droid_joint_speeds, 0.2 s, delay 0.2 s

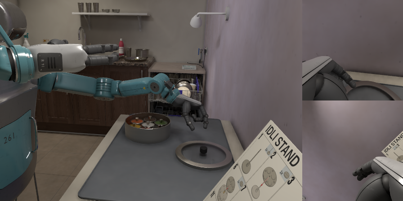R joints 60 52 0 139 -107 61 -57, 445 -158 408, 19 98 9, 98 -18 -10, 96, tips 15 -12 123, 21 106 124, 4 106 125. L joints 80 33 -55 74 -128 53 -108, 743 167 101, 25 -62 -74, -93 -38 0, 22, tips 15 -21 124, 15 -72 125, 7 -44 74. Torso joints 212. Camera 606 -710 456, -4 96 -29, 100 5 2

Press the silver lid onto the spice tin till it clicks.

[0.00, 0.00, 0.00, 0.00, 0.00, 0.00, -0.01, 0.00, 0.000, 0.000, 0.000, 0.000, 0.000, 0.000, 0.000, 0.000, 0.000, -0.07, -0.13, -0.05, -0.14, -0.10, -0.13, 0.03, 0.78, 0.000, 0.000, 0.000, 0.000, 0.000, 0.000, 0.000, 0.000, 0.000, 0.000]
